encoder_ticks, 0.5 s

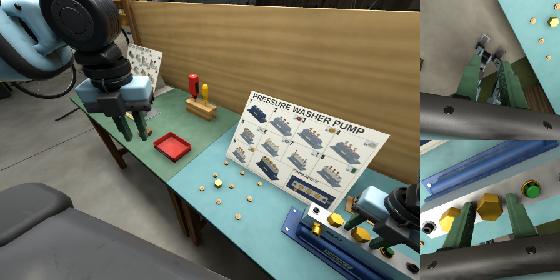R joints 104 61 -87 126 86 -90 94, 390 -267 133, 0 -1 -100, -50 -87 0, 40. L joints 145 62 -100 125 117 -99 88, 352 275 314, -1 0 -100, 42 -91 0, 24. Torso joints 463. Base. Camera 156 28 545, 69 25 -68, 34 -94 0
3231,2746,1053,3477,3031,1025,3116,40,3700,2758,913,3470,3374,925,3053,24,463,0,0,2048

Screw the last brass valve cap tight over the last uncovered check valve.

3272,2702,1089,3467,3087,977,3117,45,3700,2758,913,3470,3374,925,3051,24,463,0,0,2048
